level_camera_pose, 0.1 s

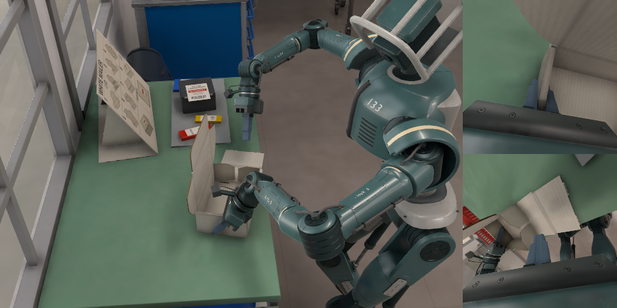R 12 1096 1413, -9 80 -59, 44 56 70, 0. L -76 1167 1100, -55 83 10, 18 0 98, 9. Base. Camera 2044, -2 64 77, 100 3 0
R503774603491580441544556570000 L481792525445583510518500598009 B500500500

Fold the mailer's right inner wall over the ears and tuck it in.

R505775616482573434551564558000 L481794525444582510517500599007
